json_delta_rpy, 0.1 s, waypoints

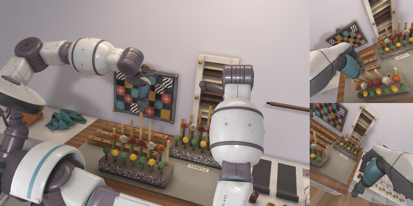R 488 -627 370, 0 0 -100, 100 0 0, 119, tips 21 -14 152, 30 130 154, 6 130 155. L 627 -252 327, -2 -2 -100, -99 -16 3, 0, tips 23 -50 151, 30 -67 151, 5 -70 149. Base. Camera -540 -725 860, 87 31 -38, 36 -93 5

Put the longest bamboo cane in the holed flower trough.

{"right": {"position": {"x": 0.3, "y": 0.3, "z": 0.2}}, "left": {"position": {"x": -1.1, "y": -0.4, "z": -17.7}, "rotation": {"roll": 0.1, "pitch": 0.1, "yaw": 0.0}, "thumb": {"thumb_x": -0.3, "thumb_y": -5.2, "thumb_z": -1.7}, "index": {"index_x": -0.3, "index_y": 3.2, "index_z": -1.3}, "middle": {"middle_x": 0.7, "middle_y": 3.0, "middle_z": -1.8}}, "base": {"forward": 0.0, "left": -0.5, "turn_left": 0.0}}
